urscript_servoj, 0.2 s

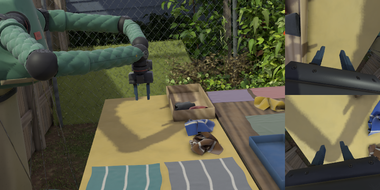R joints 70 59 -81 112 77 -86 -35, 707 -323 178, 0 0 -100, 100 -5 0, 44. L joints 81 26 -95 105 80 -84 -6, 697 -37 178, -1 1 -100, -100 -6 1, 45. Torso joints 787. Base. Camera 820 -2072 679, -6 96 -27, 100 4 -8
servoj([1.2212, 1.0377, -1.4145, 1.9505, 1.3443, -1.4948, -0.6159]) # right
rq_move(153) # right
servoj([1.4204, 0.4524, -1.6639, 1.8347, 1.3932, -1.4596, -0.1126]) # left
rq_move(150) # left
set_torso([0.787])
set_base([0.000, 0.000, 0.0000])

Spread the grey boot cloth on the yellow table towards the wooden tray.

servoj([1.2182, 1.0567, -1.4156, 1.9613, 1.3464, -1.4891, -0.6681]) # right
servoj([1.4283, 0.4469, -1.6749, 1.8259, 1.3942, -1.4421, -0.1737]) # left
set_torso([0.788])
set_base([0.000, 0.000, -0.0003])
